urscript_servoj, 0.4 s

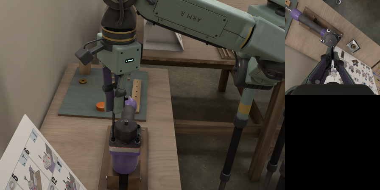R joints -65 121 78 76 61 107 -32, 718 175 267, 0 0 -100, -22 98 0, 4. Torso joints 580. Camera 898 758 666, -32 -79 -52, -94 34 6
servoj([-1.1271, 2.1122, 1.3572, 1.3333, 1.0696, 1.8696, -0.5640])
rq_move(247)
set_torso([0.580])

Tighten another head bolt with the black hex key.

servoj([-1.1157, 2.1221, 1.3720, 1.3283, 1.0628, 1.8615, -1.5306])
rq_move(255)
set_torso([0.582])
